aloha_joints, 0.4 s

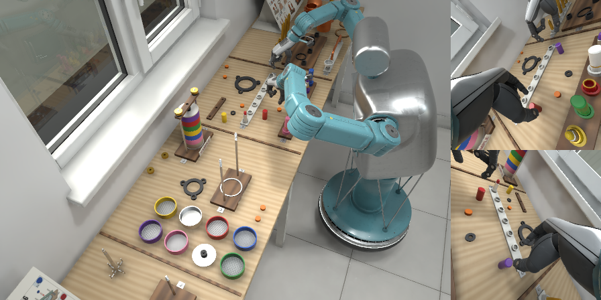R joints 138 76 -103 128 84 -67 34, 512 -276 111, -1 0 -100, 94 35 -1, 25, tips 14 19 124, 15 74 125, 6 44 74. L joints 138 20 -102 110 85 -54 53, 513 -39 121, 0 0 -100, -71 70 0, 25, tips 15 -19 124, 15 -75 125, 7 -43 73. Torso joints 108. Base. Camera 467 1139 1177, 15 -63 -76, -98 -17 -5
[2.401, 0.351, -1.781, 1.926, 1.487, -0.940, 0.919, 0.26, 0.015, -0.019, 0.124, 0.015, -0.075, 0.125, 0.007, -0.043, 0.073, 2.406, 1.327, -1.794, 2.236, 1.474, -1.161, 0.602, 0.26, 0.014, 0.019, 0.124, 0.015, 0.074, 0.125, 0.006, 0.044, 0.074, 0.108, 0.000, 0.000, 0.000]

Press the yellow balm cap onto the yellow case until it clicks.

[2.315, 0.302, -1.828, 1.613, 1.498, -0.943, 0.804, 0.26, 0.015, -0.019, 0.124, 0.015, -0.075, 0.125, 0.006, -0.043, 0.075, 2.381, 1.393, -1.827, 2.170, 1.670, -1.060, 0.139, 0.25, 0.015, 0.019, 0.124, 0.015, 0.074, 0.125, 0.006, 0.044, 0.074, 0.110, 0.000, 0.000, 0.000]
